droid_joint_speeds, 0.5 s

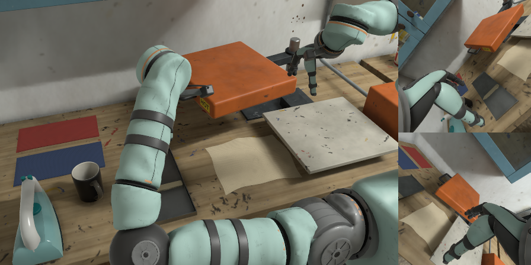R joints 142 35 -84 96 -112 103 -122, 397 77 377, 0 0 -100, 100 0 0, 81, tips 13 -10 103, 18 89 104, 3 90 105. L joints -7 97 55 111 134 -113 63, 370 427 355, 0 0 -100, -100 0 0, 52, tips 13 5 104, 13 -82 105, 5 -37 63. Torso joints 245. Camera -271 556 832, 75 -24 -61, -32 -95 -1

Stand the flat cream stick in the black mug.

[0.00, 0.00, 0.00, 0.00, 0.00, 0.00, 0.00, 0.00, 0.000, 0.000, 0.000, 0.000, 0.000, 0.000, 0.000, 0.000, 0.000, 0.01, 0.08, -0.78, 0.15, -0.72, 0.99, -0.26, 0.72, 0.001, -0.036, -0.025, 0.000, 0.024, -0.019, 0.000, 0.000, 0.000, 0.000]
